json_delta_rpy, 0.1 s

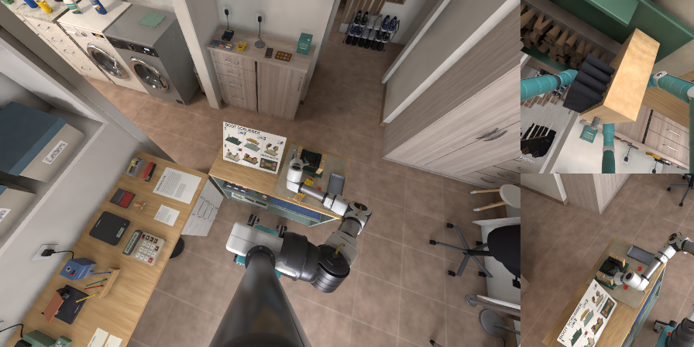R 643 -48 80, 74 0 -67, 0 100 0, 66, tips 0 -44 200, 31 21 200, -31 20 200. Base. Camera 29 11 1186, 34 13 -93, 34 -94 0

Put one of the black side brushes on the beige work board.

{"arm": {"grip": 0.30}}
